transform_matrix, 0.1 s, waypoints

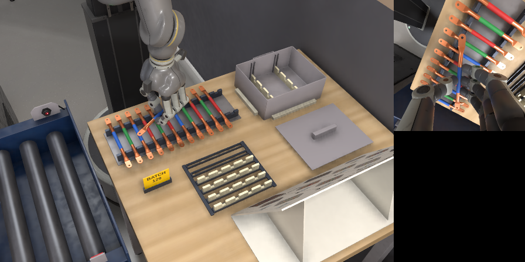R 494 -81 927, -8 -4 -100, 89 45 -9, 4, tips 0 -15 176, 30 13 178, 0 12 178, -30 12 179. Base. Camera 1222 -352 1714, -58 30 -75, 47 88 -1
matrix: -0.450 0.889 -0.082 0.494 0.893 0.448 -0.043 -0.081 -0.002 -0.093 -0.996 0.927; gripper: 0.004; thumb: 0.000 -0.015 0.176; index: 0.030 0.013 0.178; middle: 0.000 0.012 0.178; ring: -0.030 0.012 0.179
base: 0.000 0.000 0.000

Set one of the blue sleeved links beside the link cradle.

matrix: 0.006 0.995 -0.096 0.491 1.000 -0.006 -0.004 -0.170 -0.005 -0.096 -0.995 0.908; gripper: 0.000; thumb: 0.000 0.000 0.169; index: 0.030 0.005 0.175; middle: 0.000 0.005 0.175; ring: -0.030 0.003 0.175
base: 0.001 0.000 0.000
